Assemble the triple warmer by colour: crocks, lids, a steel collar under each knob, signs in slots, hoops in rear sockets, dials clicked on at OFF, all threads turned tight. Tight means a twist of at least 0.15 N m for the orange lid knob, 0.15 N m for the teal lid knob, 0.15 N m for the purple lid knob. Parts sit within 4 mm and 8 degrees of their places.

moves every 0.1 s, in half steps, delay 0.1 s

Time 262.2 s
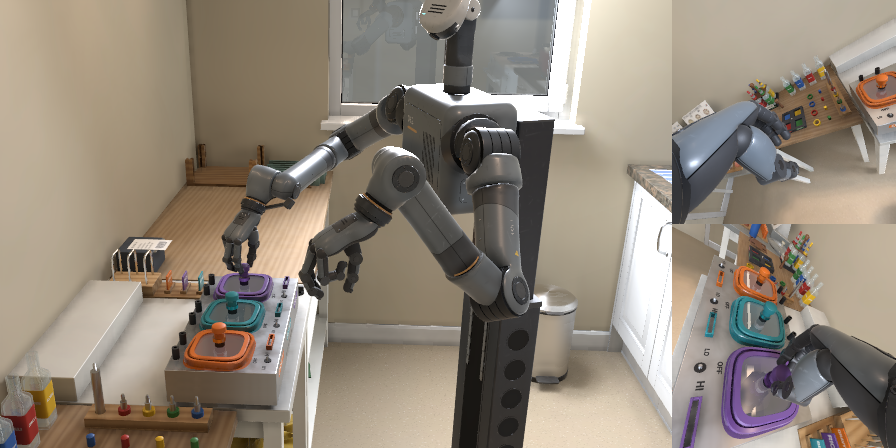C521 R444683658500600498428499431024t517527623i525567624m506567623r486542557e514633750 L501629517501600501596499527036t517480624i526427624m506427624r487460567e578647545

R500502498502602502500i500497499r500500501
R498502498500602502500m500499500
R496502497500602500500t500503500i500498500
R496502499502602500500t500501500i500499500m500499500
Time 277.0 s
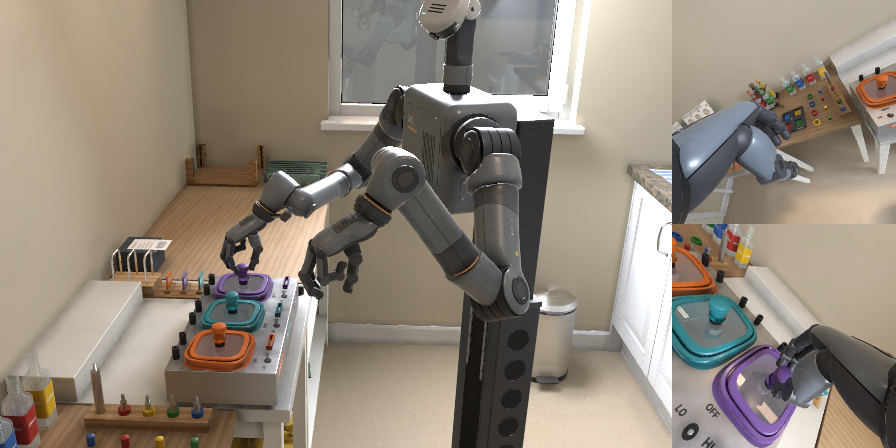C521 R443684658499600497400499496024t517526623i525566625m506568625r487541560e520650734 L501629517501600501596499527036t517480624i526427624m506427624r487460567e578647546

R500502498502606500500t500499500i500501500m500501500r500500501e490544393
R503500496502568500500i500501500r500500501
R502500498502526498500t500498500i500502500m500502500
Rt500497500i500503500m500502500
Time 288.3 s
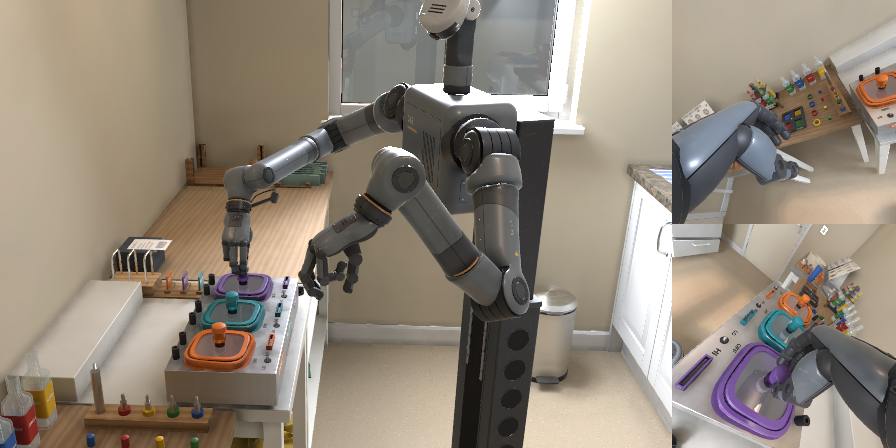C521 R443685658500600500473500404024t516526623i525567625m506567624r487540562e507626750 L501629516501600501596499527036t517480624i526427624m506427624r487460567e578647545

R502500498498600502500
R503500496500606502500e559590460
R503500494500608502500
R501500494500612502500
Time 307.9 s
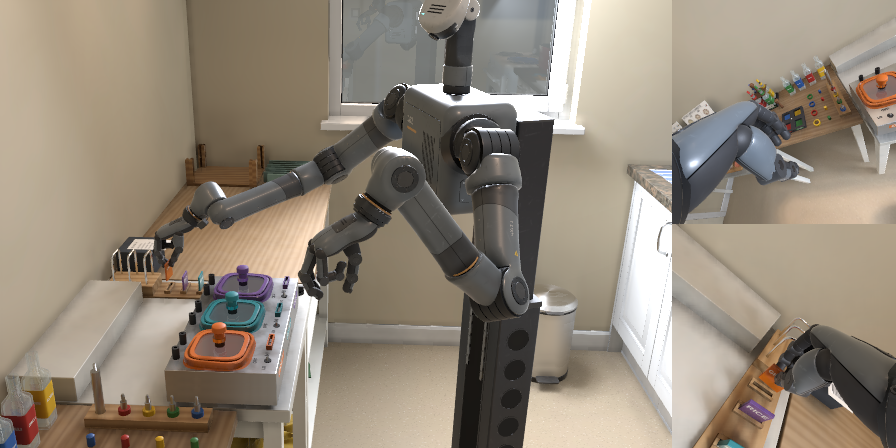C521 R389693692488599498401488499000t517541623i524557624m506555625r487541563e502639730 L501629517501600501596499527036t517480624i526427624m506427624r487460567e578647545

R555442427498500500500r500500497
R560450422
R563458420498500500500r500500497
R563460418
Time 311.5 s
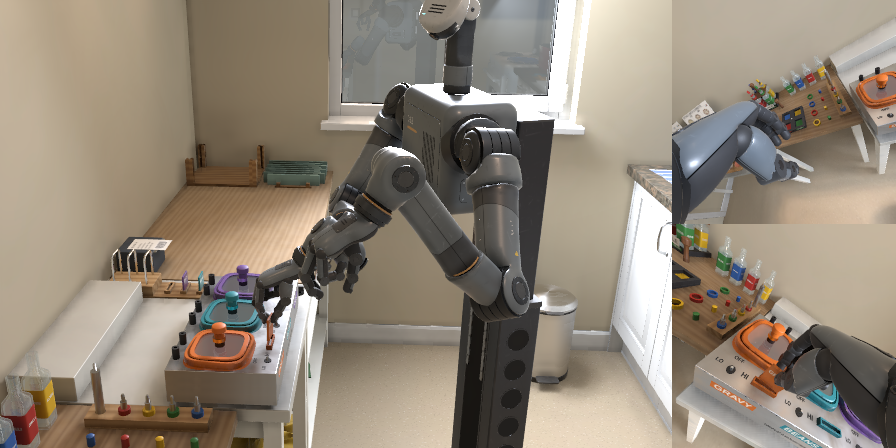C521 R467684592487598488401487500000t517540623i524557624m506554625r486543556e511653688 L501629517501600501596499527036t517480624i526427624m506427624r487460567e578647546

R500502500498492500500
R500502502500494500500
R502500500500494500500
R502498500498492500500
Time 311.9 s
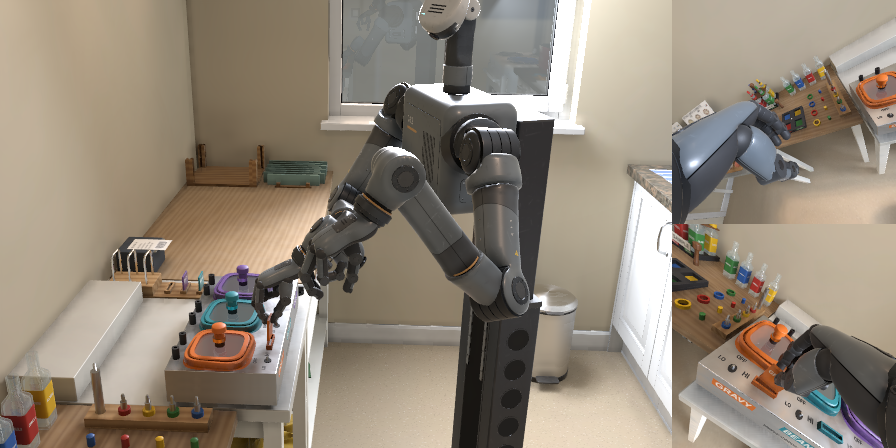C521 R467684592488598487401487495000t517540623i524557624m506554625r486543556e510653690 L501629517501600501596499527036t517480624i526427624m506427624r487460567e578647546

R500500500498494498500
R500502500
R500502498
R500504498
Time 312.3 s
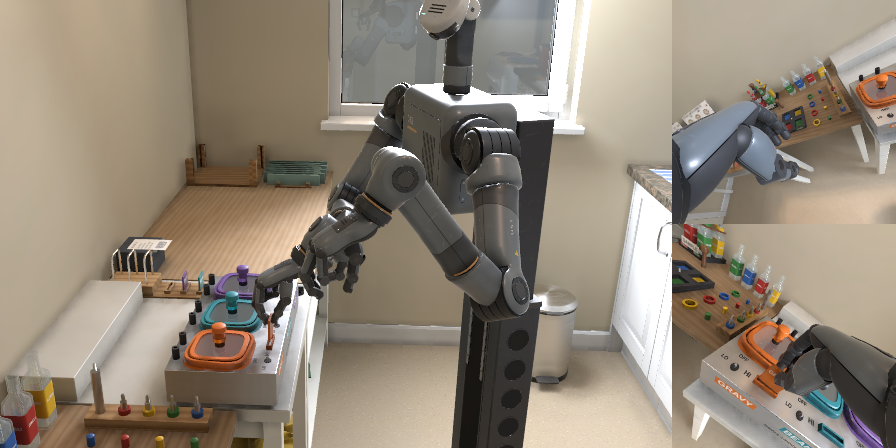C521 R467684592489598486401488492000t517540623i524557624m506554625r486543556e510653690 L501629517501600501596499527036t517480624i526427624m506427624r487460567e578647546

R500504500
R500504502t502523491m500485492
R499504506
R501506506
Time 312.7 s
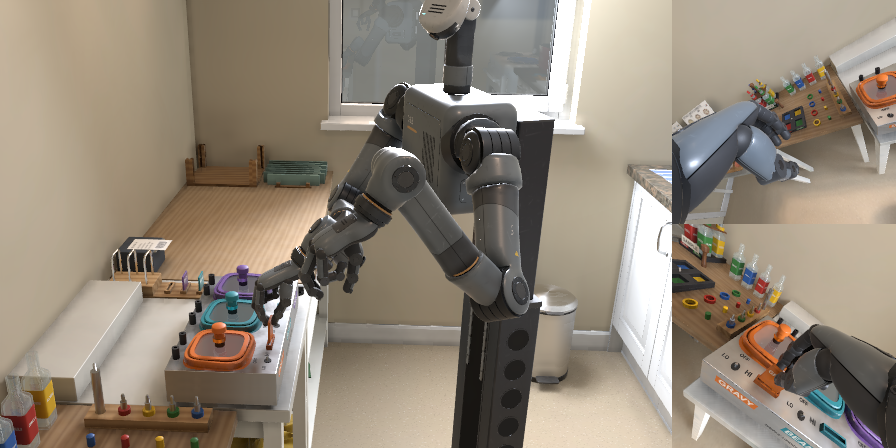C521 R467685592489598486401488492000t517540624i524557624m506554624r486543556e511653691 L501629517501600501596499527036t517480624i526427624m506427624r487460567e578647546

R502506502
R500508500
R500506498
R500504498
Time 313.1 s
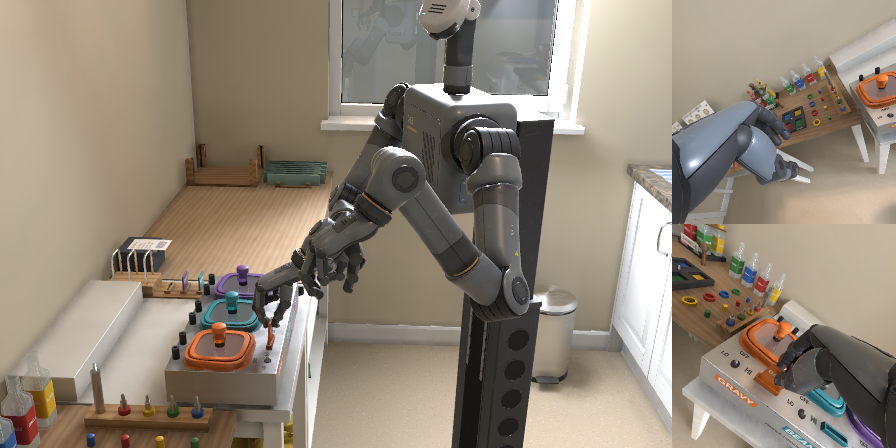C521 R467687592489598486401488492000t517540624i524557624m506554625r486543556e511654691 L501629516501600501596499527036t517480624i526427624m506427624r487460567e578647546

hold
hold
hold
R499502496509498495500
R497506491517498492500
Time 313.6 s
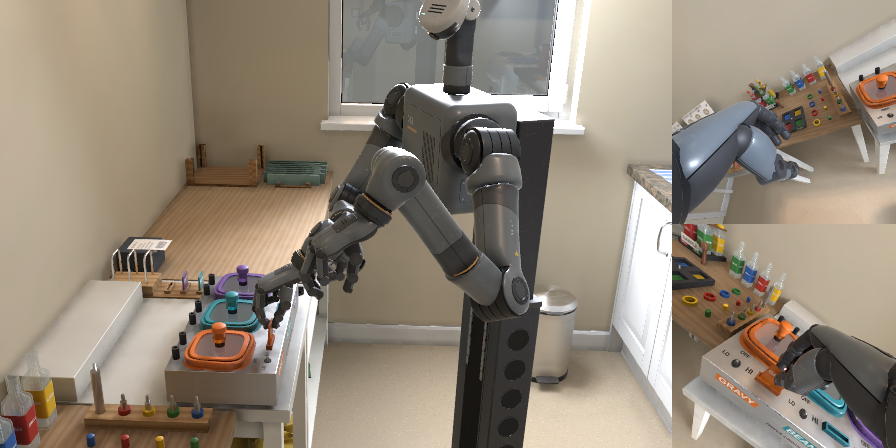C521 R467687592491599488401489491000t517540624i524557624m506554625r486543556e511653690 L501629517501600501596499527036t517480624i526427624m506427624r487460567e578647546

R497508491519500495500
R499506492512500498500t501518493i499491497m500489494
R501504496506500499500t500506498i500497499m500496498
Rt500499500i500501500m500501500
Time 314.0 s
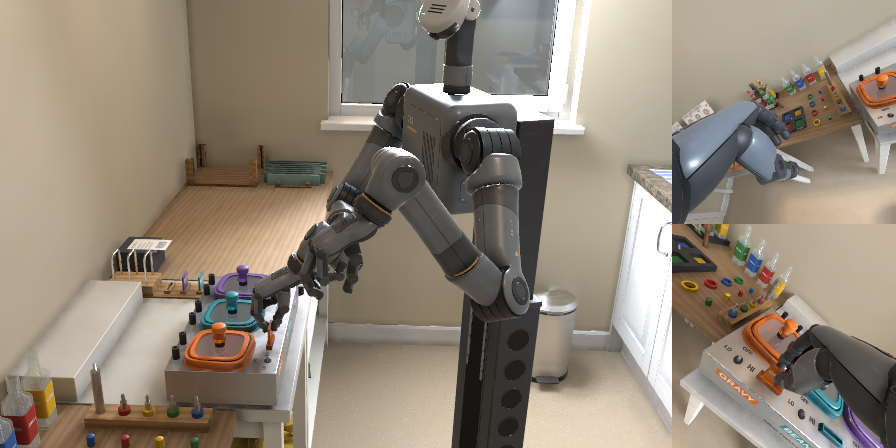C521 R467688591493600497401493490000t516540624i524557624m506554625r486543556e510651684 L501629516501600501596499527036t517480624i526427624m506427624r487460567e578647546

Rt500499500i500501500m500501500
Rt500498500i500502500m500502500
Rt500498500i500502500m500502500
Rt500493500i501506500m500506500r500499502
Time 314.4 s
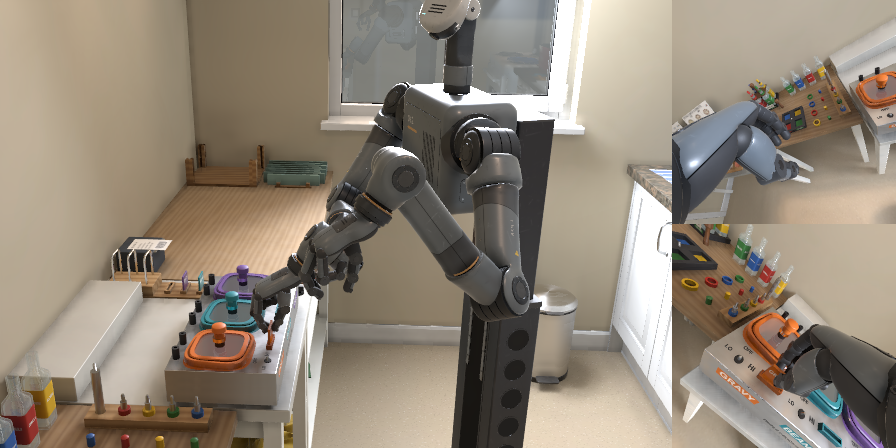C521 R467689591493600498401493490004t517537624i525559625m506556625r486543556e510651684 L501629517501600501596499527036t517480624i526427624m506427624r487460567e578647546

Rt500491500i501509500m500509500r500499505
Ri501506500m500507500r500499505
Ri500502500r500499505
Ri500499500r500499505
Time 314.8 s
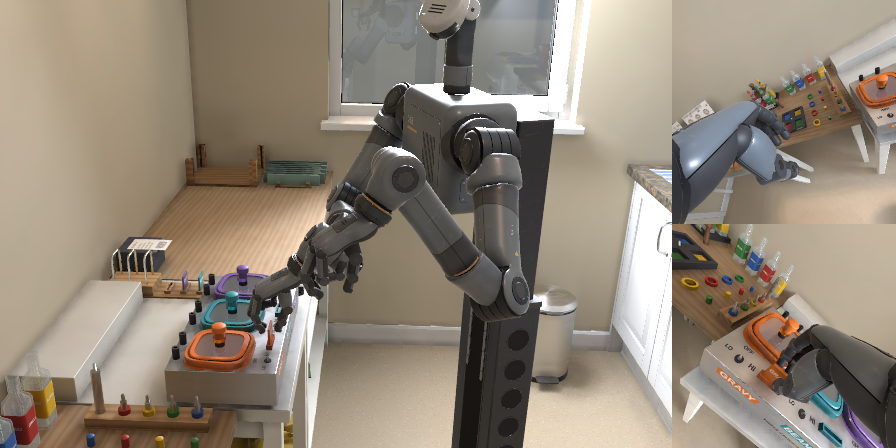C521 R467689591493600498401493490021t516528624i525567624m506565625r487542561e510651684 L501629517501600501596499527036t517480624i526427624m506427624r487460567e578647546

Rt500500499r500499504
Ri500499500r500499504
hold
hold
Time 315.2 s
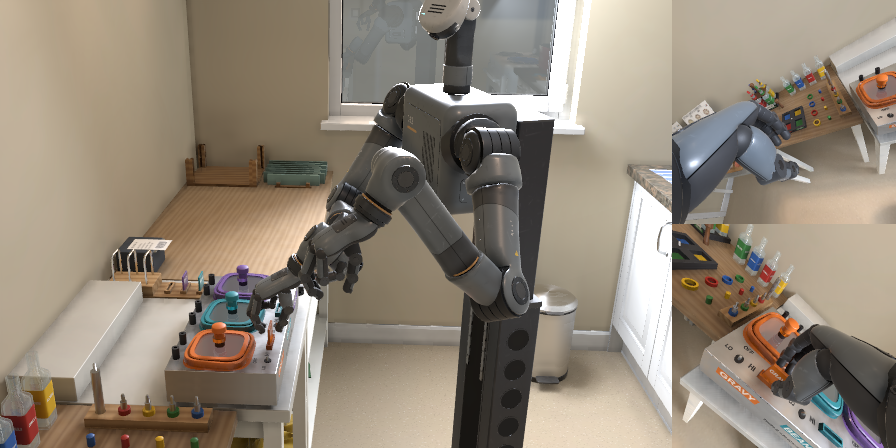C521 R467689591493600498401493490020t517528623i525565624m506565625r487540567e510651684 L501629517501600501596499527036t517480624i526427624m506427624r487460567e578647545

hold
R497480508
R491458519
R478448541500502500500e481494532
R464450563
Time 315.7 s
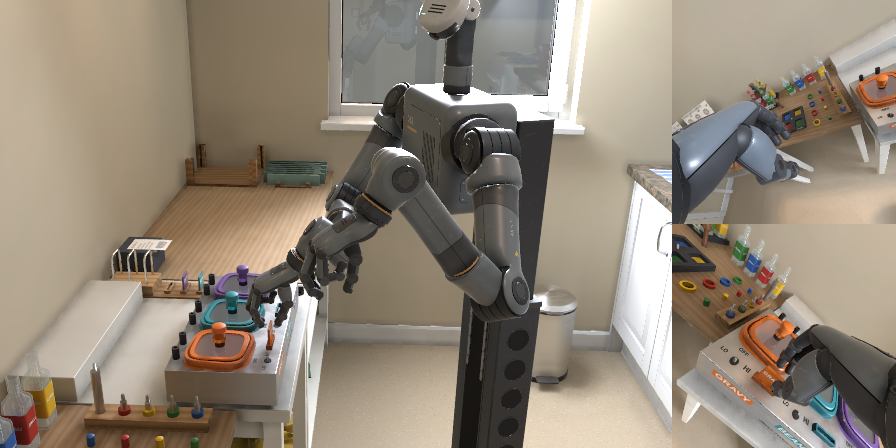C521 R465683593493600498401493490020t517528623i525565624m506565625r487540567e508651687 L501629516501600501596499527036t517480624i526427624m506427624r487460567e578647546

R456460580500502500500
R452474588500502502500
R450486590500502502500
R448492591500504500500e495494576
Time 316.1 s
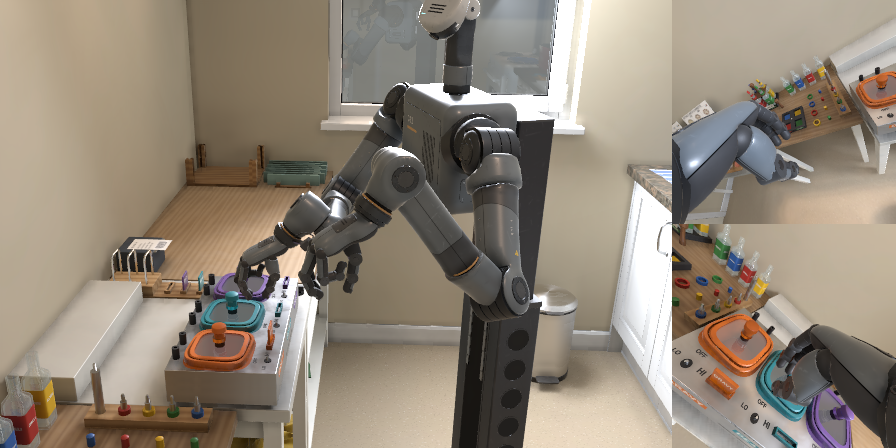C521 R454675614492600497401492492020t517528623i525565624m506565625r487540567e506651702 L501629517501600501596499527036t517480624i526427624m506427624r487460567e578647546

R450498592502504500500
R448502591
R448506591500502502500
R450508592500504502500e510484568
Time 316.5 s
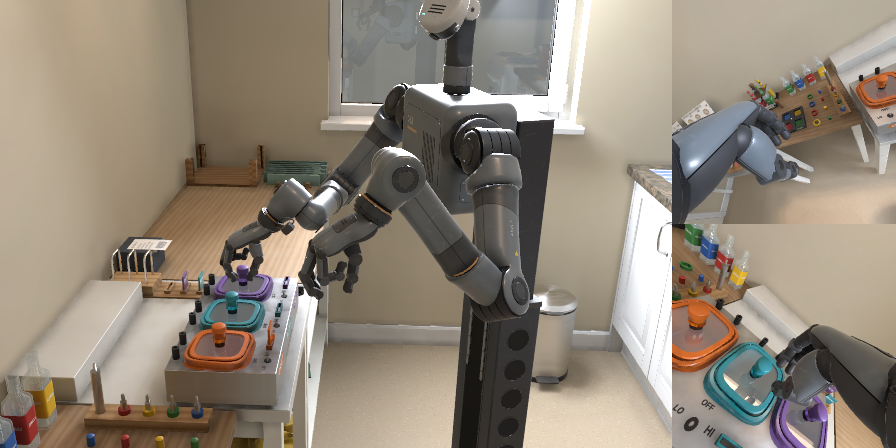C521 R443675633491600498401491494020t517528623i525565624m506565625r487540567e507649718 L501629517501600501596499527036t517480624i526427624m506427624r487460567e578647545

R452510592
R450512592500502502500
R450516592500502502500
R450518590500504500500
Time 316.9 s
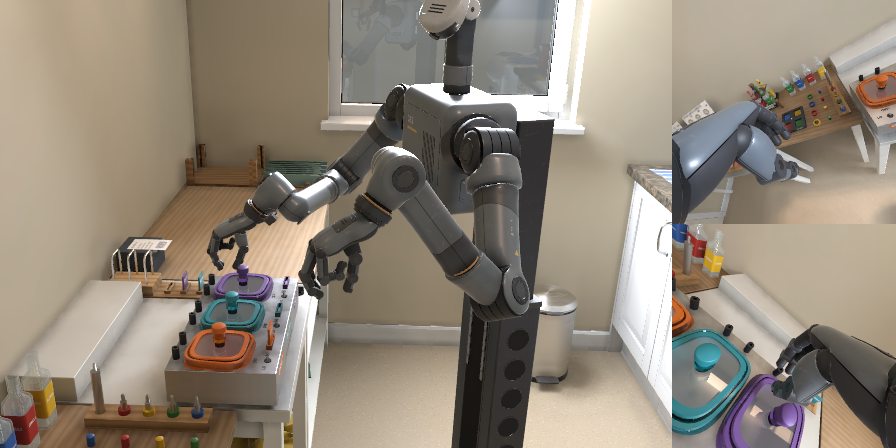C521 R432678653490599498401490496020t517528623i525565624m506565625r487540567e510645732 L501629517501600501596499527036t517480624i526427624m506427624r487460567e578647546

R450520590500504500500e511478546
R450522592e509476546
R450526590500502502500e510480538
R450528588500504502500e510482530
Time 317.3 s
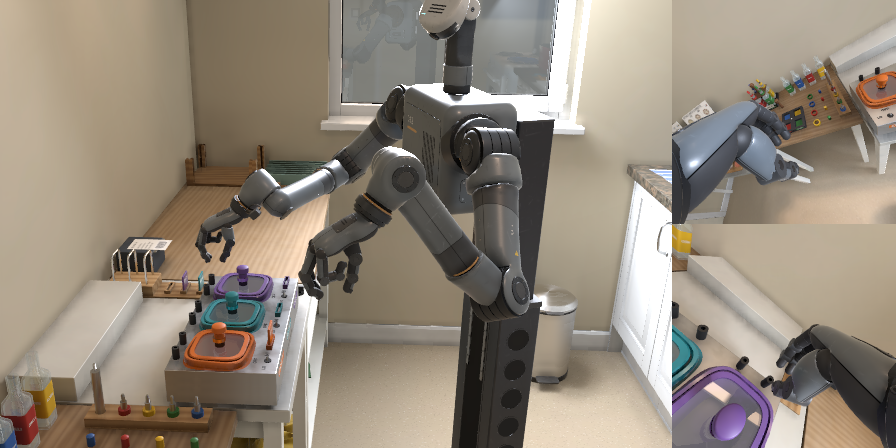C521 R422682670490599498401490498020t517528623i525565624m506565625r487540567e513641741 L501629517501600501596499527036t517480624i526427624m506427624r487460567e578647545

R453532586e509484524
R455538584500502502500e505486519
R461542573500502502500
R467542560
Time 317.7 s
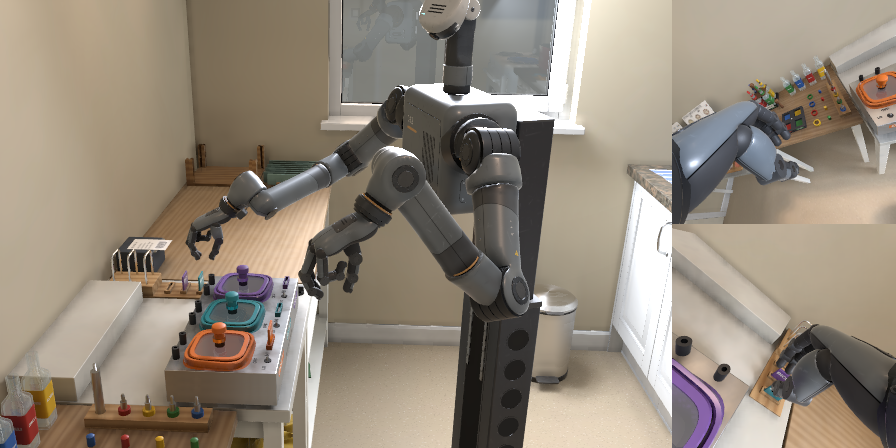C521 R411691690489599498401489500020t517528623i525565624m506565625r487540567e514638745 L501629517501600501596499527036t517480624i526427624m506427624r487460567e578647545

R480536535502502502500
R492524515
R497512504
R500502502500500500500
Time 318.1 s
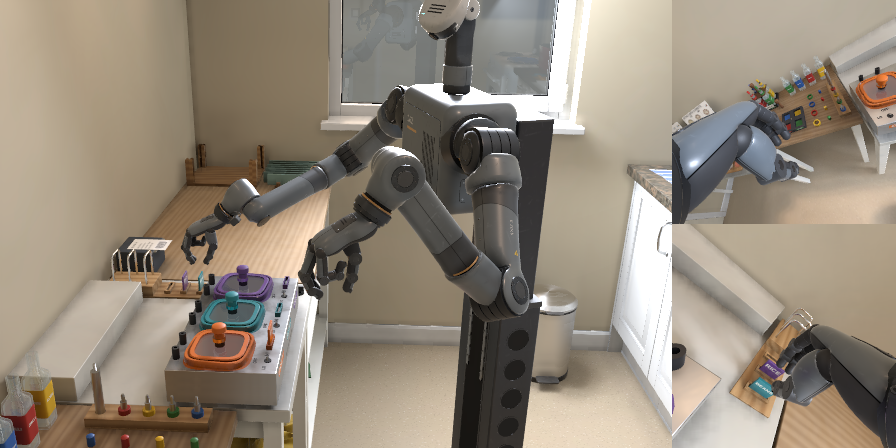C521 R408697695488599499401488500020t517528623i525565624m506565625r487540567e514639744 L501629517501600501596499527036t517480624i526427624m506427624r487460567e578647545

hold
hold
hold
hold
hold
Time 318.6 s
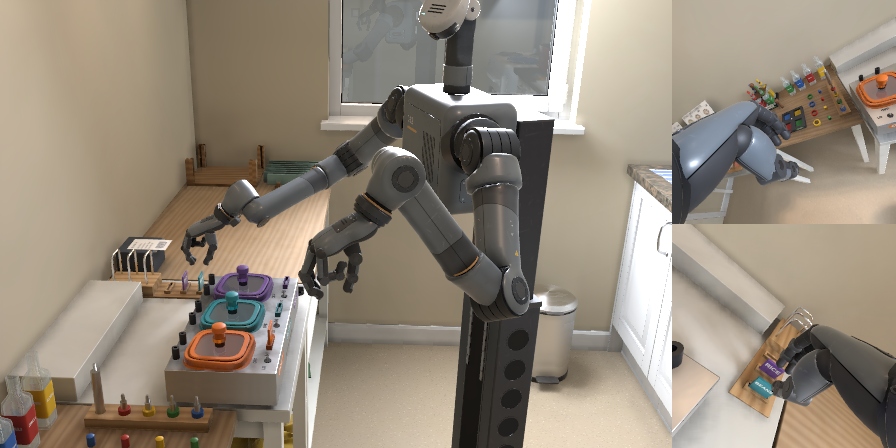C521 R408697695488599499401488500020t517528623i525565624m506565625r487540567e514639744 L501629517501600501596499527036t517480624i526427624m506427624r487460567e578647545

hold
R500516500
R500534500
R502544500
R502544500t500501500i500498500m500497499
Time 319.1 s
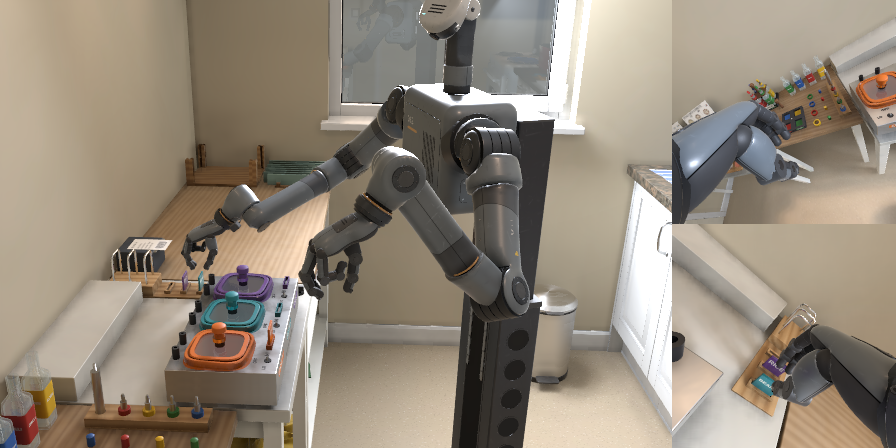C521 R408704695489599499401489500020t517528623i525565624m506565625r487540567e514641742 L501629517501600501596499527036t517480624i526427624m506427624r487460567e578647545

R500534500t500504500i500496500m500494499
R500522500i500496500m500495500
Ri500496500m500496500
Rt500503500i500495500m500496500
